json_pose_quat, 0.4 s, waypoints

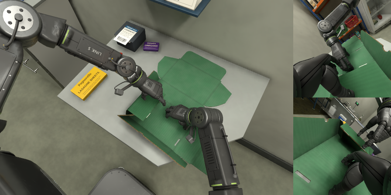R 513 -52 14, 0 1 -100, 3 100 1, 75, tips 13 -5 105, 18 83 105, 4 83 104, -10 83 102, -23 83 88. L 507 53 93, 1 -5 -100, -27 96 -5, 48, tips 12 2 103, 13 -81 104, 5 -37 63, -8 -34 55, -18 -33 50. Base. Camera 267 -164 751, 32 34 -89, 61 -79 -8
{"right": {"position": [0.513, -0.052, 0.014], "rotation": [0.002, 0.016, 1.000, 0.005], "gripper": 0.075, "thumb": [0.013, -0.005, 0.105], "index": [0.018, 0.083, 0.105], "middle": [0.004, 0.083, 0.104], "ring": [-0.010, 0.083, 0.102], "little": [-0.023, 0.083, 0.088]}, "left": {"position": [0.507, 0.053, 0.093], "rotation": [0.000, -0.136, 0.990, -0.024], "gripper": 0.048, "thumb": [0.012, 0.002, 0.103], "index": [0.013, -0.081, 0.104], "middle": [0.005, -0.037, 0.063], "ring": [-0.008, -0.034, 0.055], "little": [-0.018, -0.033, 0.050]}, "base": [0.000, 0.000, 0.000]}

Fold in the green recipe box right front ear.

{"right": {"position": [0.512, -0.053, 0.004], "rotation": [0.000, 0.020, 1.000, 0.003], "gripper": 0.074, "thumb": [0.013, -0.004, 0.104], "middle": [0.004, 0.083, 0.105], "little": [-0.023, 0.083, 0.089]}, "left": {"position": [0.506, 0.060, 0.112], "rotation": [0.010, -0.140, 0.988, -0.068], "gripper": 0.049, "thumb": [0.015, 0.002, 0.103], "ring": [-0.009, -0.034, 0.055], "little": [-0.017, -0.033, 0.051]}, "base": [0.000, 0.000, -0.001]}
